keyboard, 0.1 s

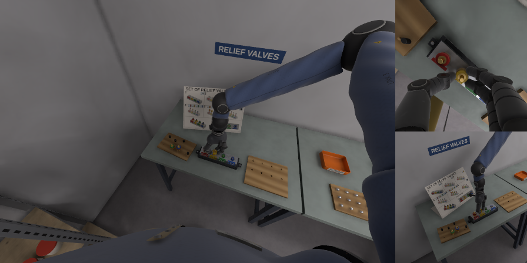R 100 749 470, -1 100 0, 95 0 32, 19, tips 0 -23 177, 15 20 178, -15 19 178. Base. Camera 826, 0 77 64, 100 0 0

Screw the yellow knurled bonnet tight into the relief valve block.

> e11 x15
